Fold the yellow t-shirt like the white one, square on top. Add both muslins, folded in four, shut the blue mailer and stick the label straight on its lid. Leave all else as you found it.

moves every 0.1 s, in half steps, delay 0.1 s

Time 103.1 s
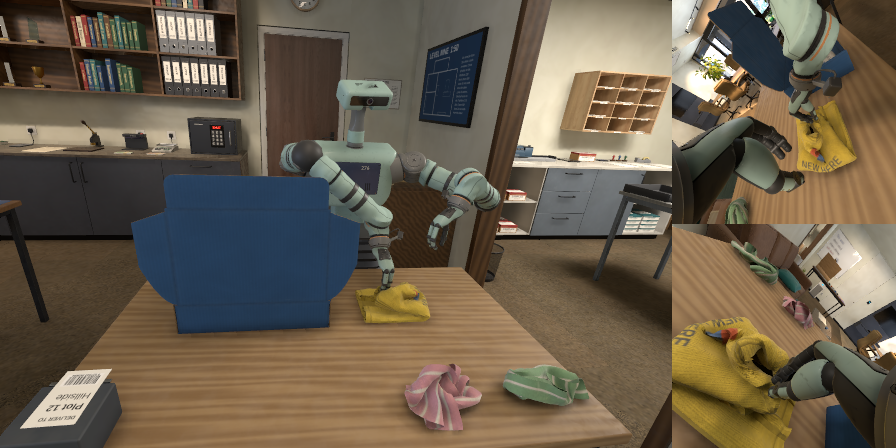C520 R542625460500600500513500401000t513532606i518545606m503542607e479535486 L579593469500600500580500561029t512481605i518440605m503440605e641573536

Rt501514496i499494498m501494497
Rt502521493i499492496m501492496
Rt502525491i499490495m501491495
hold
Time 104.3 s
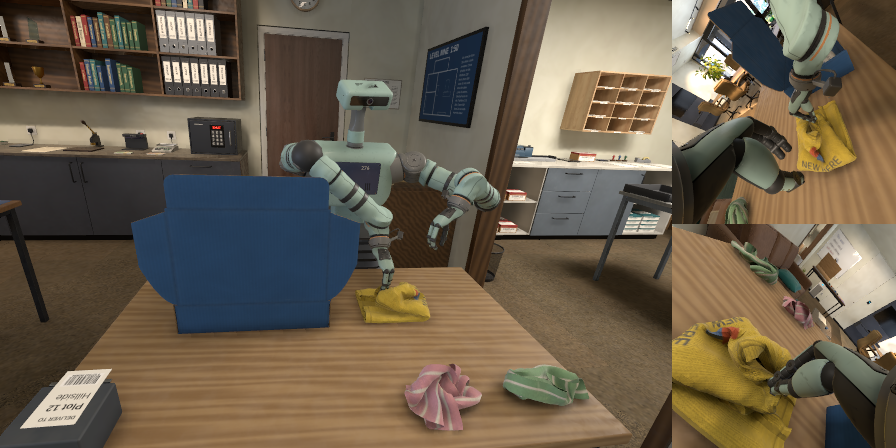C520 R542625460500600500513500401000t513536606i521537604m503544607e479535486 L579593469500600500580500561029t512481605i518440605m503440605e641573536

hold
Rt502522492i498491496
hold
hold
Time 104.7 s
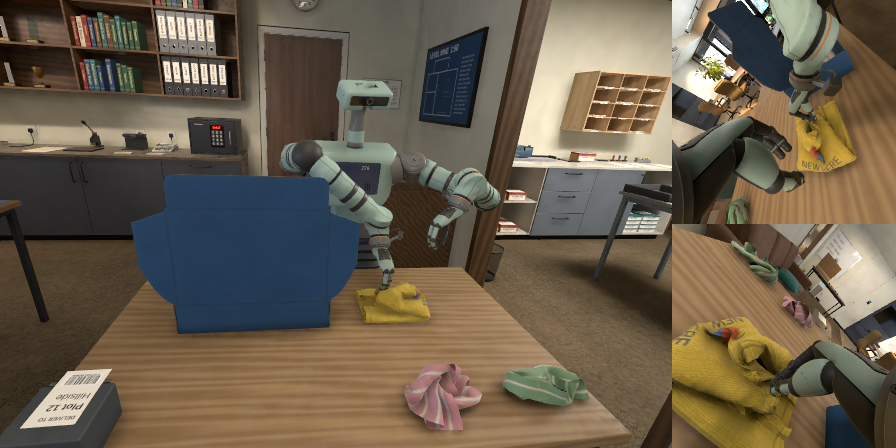C520 R542625460500600500513500401000t512535606i519539604m503543607e479535486 L579593469500600500580500561029t512481605i518440605m503440605e641573536

hold
R494498506
R489498510
R482498515
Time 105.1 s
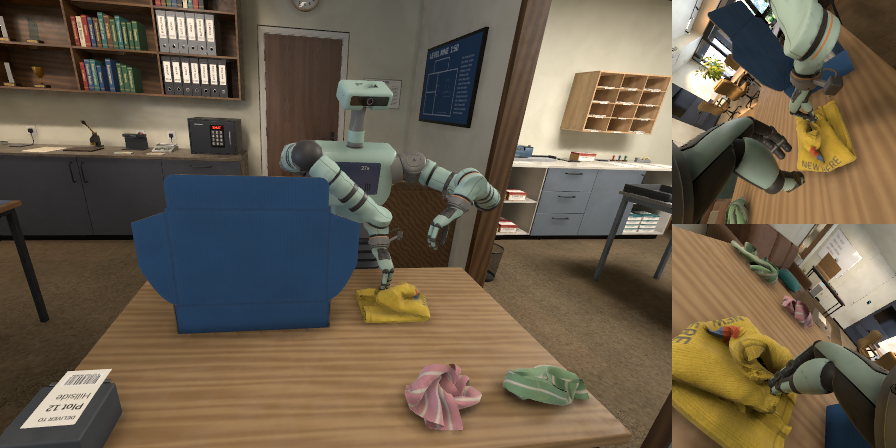C520 R541625460500600500513500401000t512536605i520538604m503543608e479534486 L579593469500600500580500561029t512481605i518440605m503440605e641573536

R478498516
R477498518501500502500
R477498518
R476498516
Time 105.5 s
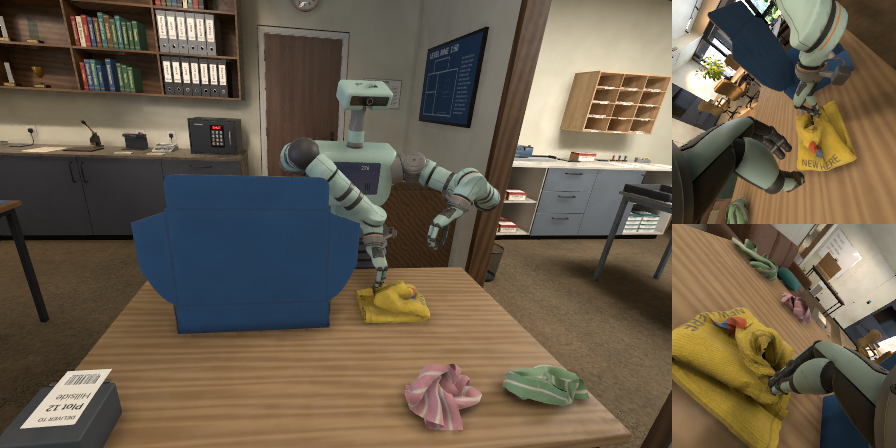C520 R537625464499600500513500401000t512536605i520538604m503543608e477533486 L579592469500600500580500561029t512481605i518440605m503440605e641573536

R477498518
R482498515
R487498511
hold
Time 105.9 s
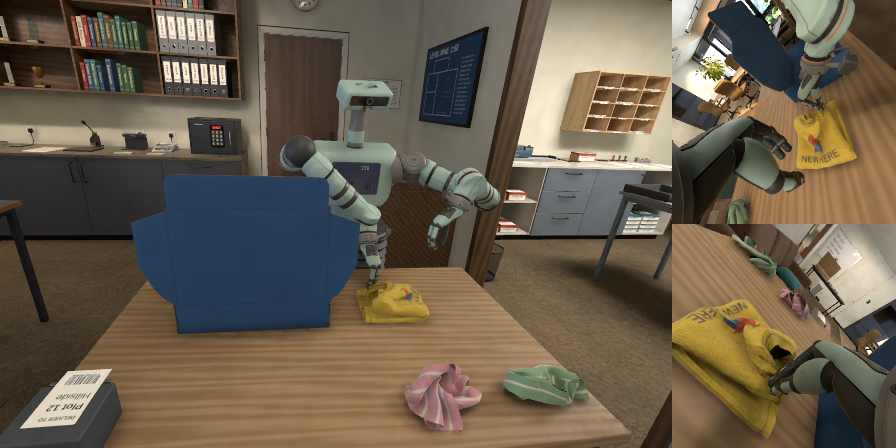C520 R533625466499600500513500401000t512536605i520538604m503543608e474532486 L579592469500600500580500561029t512481605i518440605m503440605e641573536

hold
hold
hold
hold
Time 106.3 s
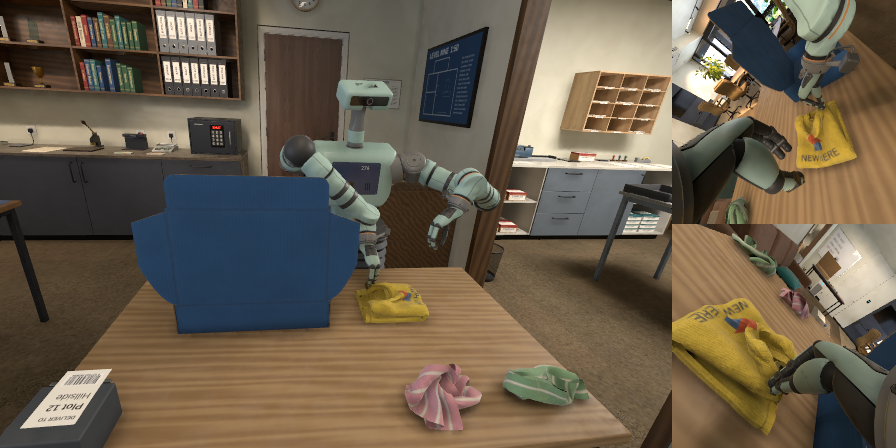C520 R532625467499600500513500401000t512536605i520538604m503543608e474531486 L579592469500600500580500561029t512481605i518440605m503440605e641573536

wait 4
R493498504
R488500508
R485502511
R483504512
R481504513
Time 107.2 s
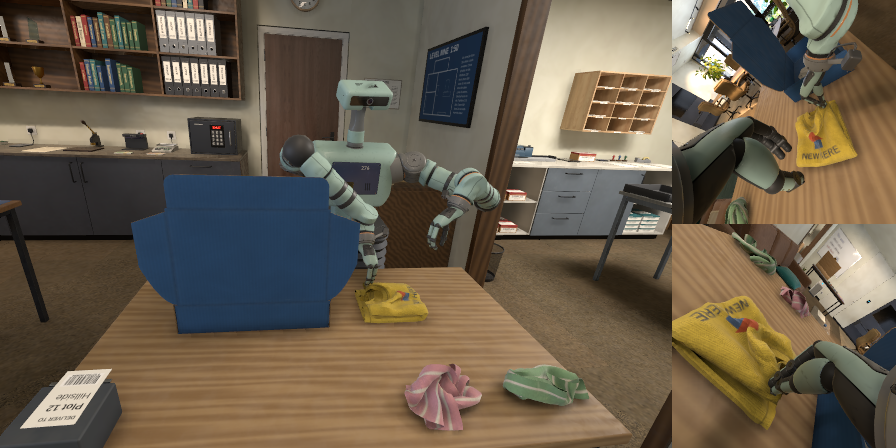C520 R531626468499600500513500401000t512536605i520538604m503543608e473531486 L579593469500600500580500561029t512481605i518440605m503440605e641573536

R481504513501498497500
R481504513
R481504513500500500500
R485502511
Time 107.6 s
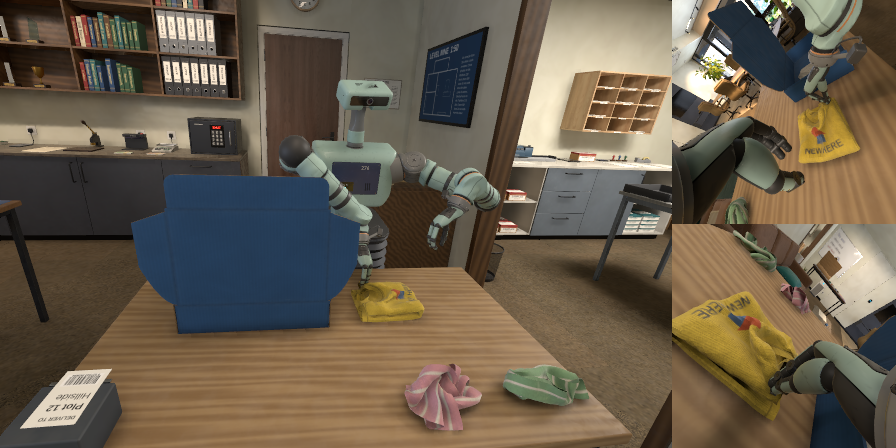C520 R527627470500600500514500401000t512536605i520538604m503543608e470532485 L579593469500600500580500561029t512481605i518440605m503440605e641573536

R490500508
R493500504
hold
hold
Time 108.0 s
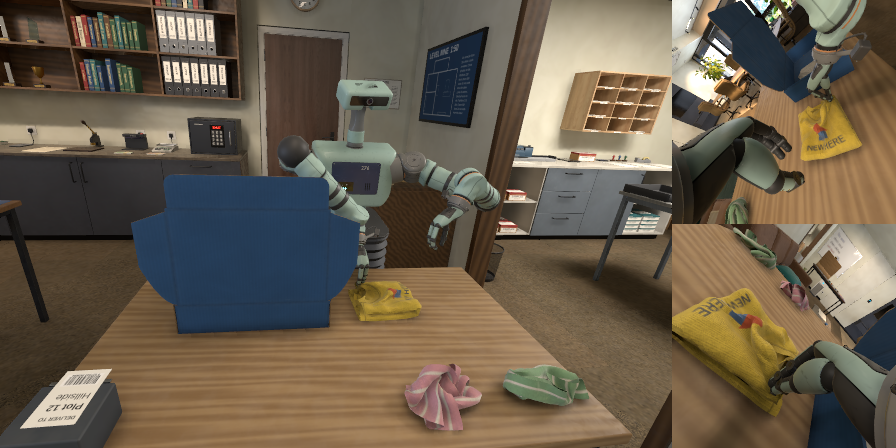C520 R525628472500600500513500401000t512536605i520538604m503543608e469532485 L579592469500600500580500561029t512481605i518440605m503440605e641573536

hold
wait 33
L485498494500502500500
L470498487500506500500
L456500477500512500500
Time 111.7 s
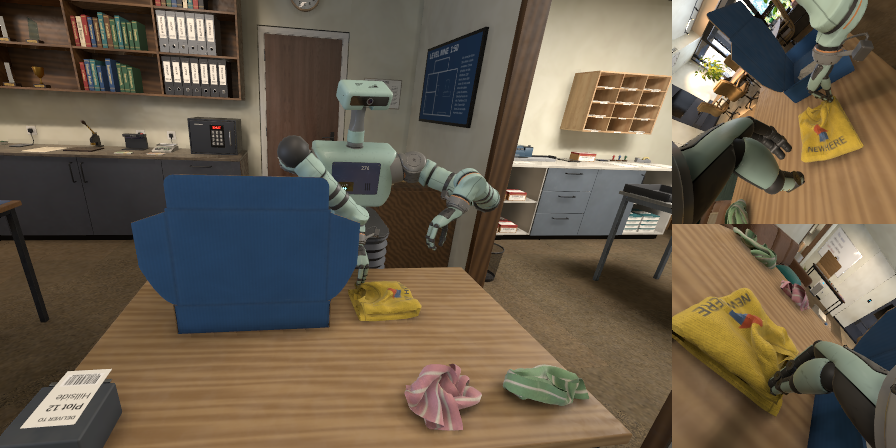C520 R525628472500600500513500401000t512536605i520538604m503543608e469532485 L577593468500600500580500560029t512481605i518440605m503440605e640573535

L448502469500516500500
L443506468500516500500
L444510472498516501500
L449512473498516501500
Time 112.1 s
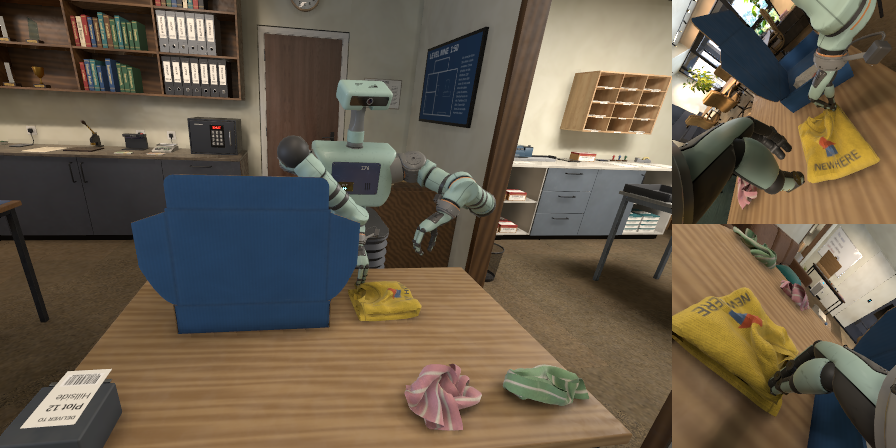C520 R525628472500600500513500401000t512536605i520538604m503543608e469532485 L566594461500600501587500550029t512481605i518440605m503440605e632575525

L451514474498516501500
L452518476498516501500e449520466
L454520475500516500500e448520469
L456522477500516500500
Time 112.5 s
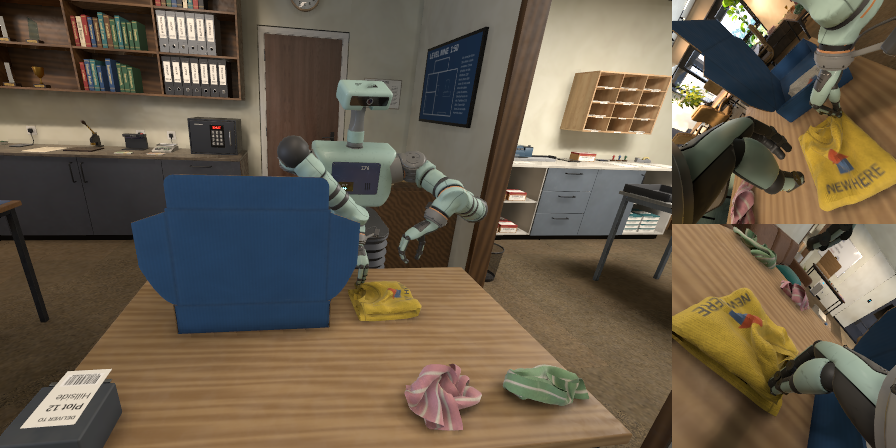C520 R525628472500600500513500401000t512536605i520538604m503543608e469532485 L556599455500600500592500539029t512481605i518440605m503440605e622578517

L459522478498516501500
L462524481498516501500
L463526483498516501500
R499496503 L465526482497516499500
